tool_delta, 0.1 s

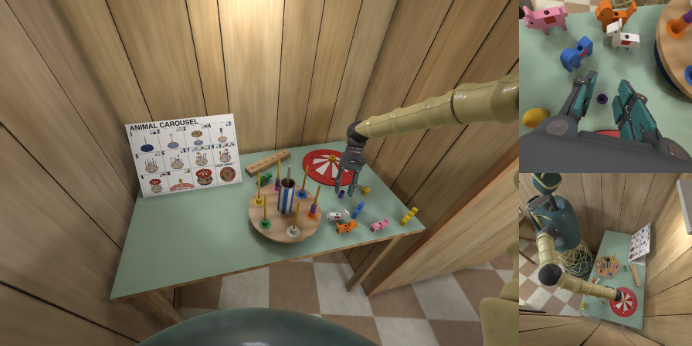R 341 620 567, -17 84 -52, -95 0 32, 38. Base. Head 3 43. Camera 674, 0 68 73, 100 0 0

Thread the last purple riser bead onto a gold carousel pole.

R489500516500500500500 B500500500 E500500
